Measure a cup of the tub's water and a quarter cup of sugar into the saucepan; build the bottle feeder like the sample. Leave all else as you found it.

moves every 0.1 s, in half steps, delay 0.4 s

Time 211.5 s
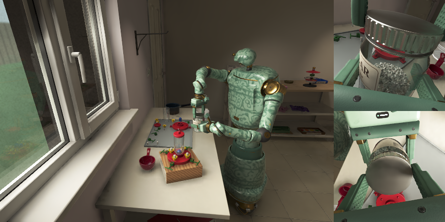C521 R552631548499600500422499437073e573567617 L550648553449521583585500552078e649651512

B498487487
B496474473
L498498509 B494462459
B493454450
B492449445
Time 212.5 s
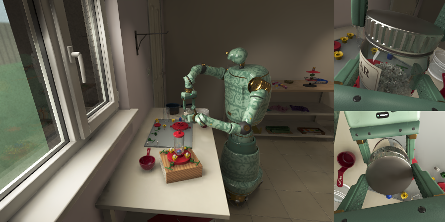C521 R539631588499600500413499450073e571567653 L538648593462521590592500539078e629651537

B499492490
hold
hold
hold
hold
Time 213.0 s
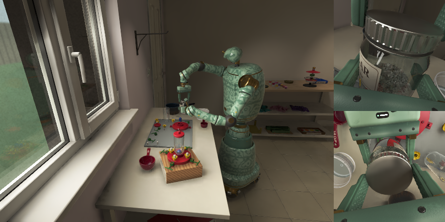C521 R533631631499600500407499464073e574567689 L532648636477521595597500524078e614651566

R499496502500472500500
R498496499499442498500e490526503
R500498500499406498500 L506500500
R501498502500382500500
R501496502500372500500
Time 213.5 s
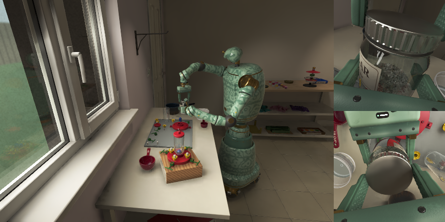C521 R533631631499600500407499463073e574567690 L532648636476521595597500524078e614651566

R501496502502376499500
R501496502502382499500
R501496502504382499500
R501496504504382499500
R501496504504382499500
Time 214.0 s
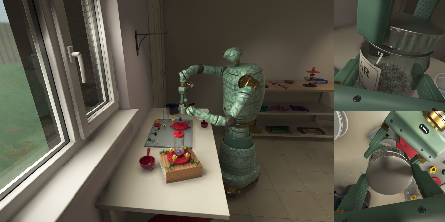C521 R532631630499600498471498404073e571574692 L532648635477520595597498524078e614651566

R499496504502382501500
R499496504502380501500
R499496504505382503500
R499496504503382503500e501512489
R499496502504382505500
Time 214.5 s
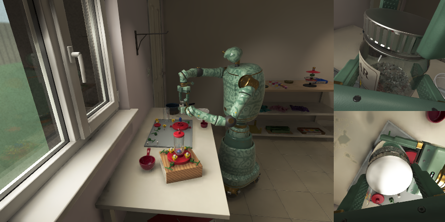C521 R532631629501600498572498431073e570581692 L532648636477520595597499524078e614651566

R499494502502382506500e502508493
R499494502502382506500
R499494504502382506500
R497496503500382506500
R497494503500382506500
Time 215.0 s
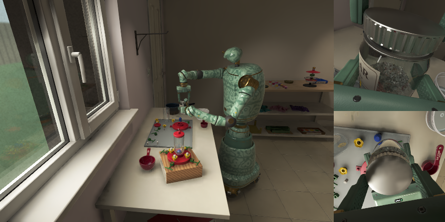C521 R533631629502600499594498533073e570587690 L532648636476520595597501524078e614651566

R499494502500382506500
R499494502498382507500
R499494502497382505500
R499494502497390505500e499510502
R499492502499432502500
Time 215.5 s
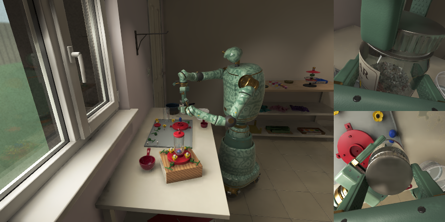C521 R533630630502600501514499599073e571591688 L532648636476521595597501524078e614651566

R501494502500476500500
hold
hold
hold
R507468509500504500500e494472514
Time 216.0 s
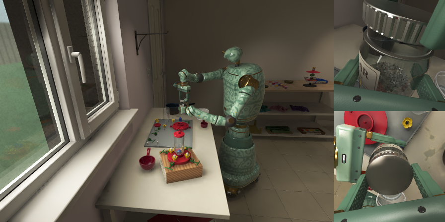C521 R532629630500600500435500576073e571595688 L532648636477522595597500524077e614651566

R512444520500512500500e488452532
R535454548500534500500e478464575
R559488577500556500500e473482616
R573524594501566498500
R575546595500570494500
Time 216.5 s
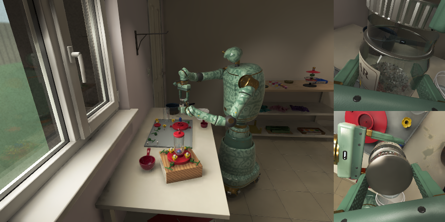C521 R533625631499600500436500577073e571592689 L532648635477521595597500524078e614651566

R573560589500568494500
R573566587501566496500
R568572587503564497500
R565576583501564498500
R564582577501560498500e530544583
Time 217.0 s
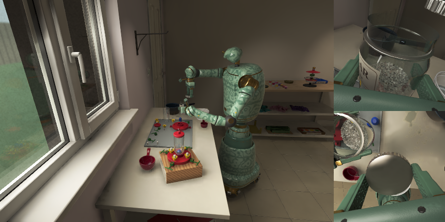C521 R546626650498600499478500597073e566588718 L532648636477521595597500524078e614651566

R561588574501556498500
R555594568501550498500e542566567
R548600557499544498500
R535604542500534500500
R523602529500522500500
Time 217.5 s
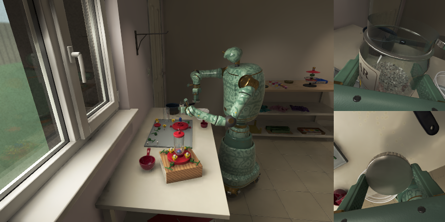C521 R566648674499600500540500592073e572596744 L532648636477521595597500524078e614651566

R513584515500512500500
R506562507
R502532501
R502510499
hold
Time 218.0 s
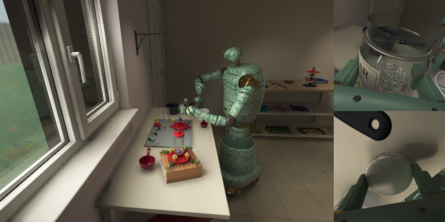C521 R575675686501600500567499574073e583613757 L532648636477521595597500524078e614651566

hold
hold
hold
hold
hold
